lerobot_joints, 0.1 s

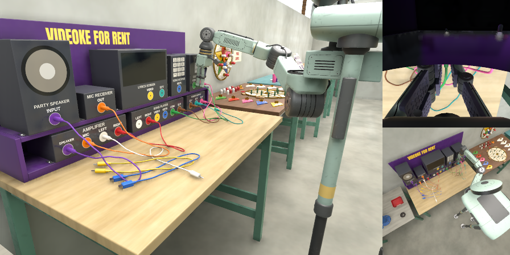R joints 66 111 -79 75 106 -97 14, 772 -238 175, 14 0 -99, -1 -100 0, 13. Torso joints 560. Base. Camera 102 976 369, 49 -82 -31, -86 -52 1
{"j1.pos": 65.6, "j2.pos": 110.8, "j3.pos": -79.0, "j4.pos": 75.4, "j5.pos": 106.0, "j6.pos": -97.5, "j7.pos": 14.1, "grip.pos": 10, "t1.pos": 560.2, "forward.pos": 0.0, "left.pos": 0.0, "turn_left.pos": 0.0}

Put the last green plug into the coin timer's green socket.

{"j1.pos": 64.6, "j2.pos": 110.1, "j3.pos": -78.9, "j4.pos": 74.1, "j5.pos": 104.7, "j6.pos": -95.8, "j7.pos": 13.7, "grip.pos": 0, "t1.pos": 560.2, "forward.pos": -0.1, "left.pos": 0.0, "turn_left.pos": 0.0}
